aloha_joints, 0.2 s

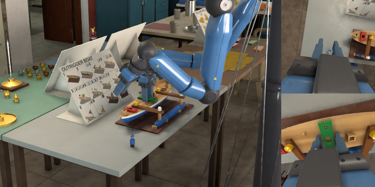R joints -29 22 77 0 -99 29, 507 21 82, -1 0 -100, 0 -100 0, 41. L joints 45 -1 134 25 -105 -33, 410 420 263, 57 0 -82, 0 -100 -1, 30. Torso joints 754. Base. Camera -561 1891 901, 48 -81 -35, -86 -51 0
[0.787, -0.018, 2.346, 0.430, -1.841, -0.572, 0.32, -0.503, 0.383, 1.336, 0.005, -1.723, 0.504, 0.43, 0.754, 0.000, 0.000, 0.000]

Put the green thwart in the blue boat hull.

[0.787, -0.018, 2.346, 0.431, -1.842, -0.572, 0.32, -0.497, 0.382, 1.409, 0.005, -1.795, 0.499, 0.51, 0.754, 0.000, 0.000, 0.000]
